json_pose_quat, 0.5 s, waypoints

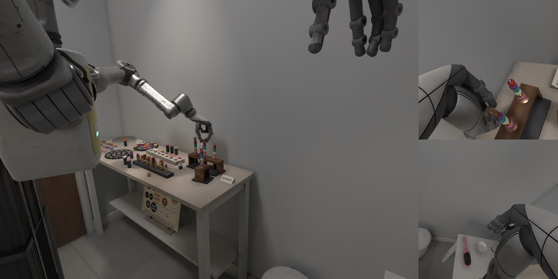R 499 -453 1338, 0 0 -100, 100 0 0, 104, tips 9 -10 133, 25 112 135, 7 113 135, -11 113 131. L 615 365 971, 0 1 -100, -99 14 1, 13, tips 16 -36 135, 25 -66 135, 6 -65 135, -11 -44 72. Base. Camera 169 -697 1298, 39 88 -27, 91 -42 -2
{"right": {"position": [0.499, -0.453, 1.338], "rotation": [0.002, -0.707, -0.707, 0.000], "gripper": 0.104, "thumb": [0.009, -0.010, 0.133], "index": [0.025, 0.112, 0.135], "middle": [0.007, 0.113, 0.135], "ring": [-0.011, 0.113, 0.131]}, "left": {"position": [0.615, 0.365, 0.971], "rotation": [0.000, 0.654, -0.756, -0.003], "gripper": 0.013, "thumb": [0.016, -0.036, 0.135], "index": [0.025, -0.066, 0.135], "middle": [0.006, -0.065, 0.135], "ring": [-0.011, -0.044, 0.072]}, "base": [0.000, 0.000, 0.000]}

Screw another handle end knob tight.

{"right": {"rotation": [0.001, -0.707, -0.707, 0.000]}, "left": {"position": [0.616, 0.364, 0.972], "rotation": [0.003, 0.857, -0.515, 0.001], "gripper": 0.025, "thumb": [0.015, -0.031, 0.134], "index": [0.025, -0.071, 0.135], "middle": [0.007, -0.071, 0.135], "ring": [-0.011, -0.044, 0.071]}}
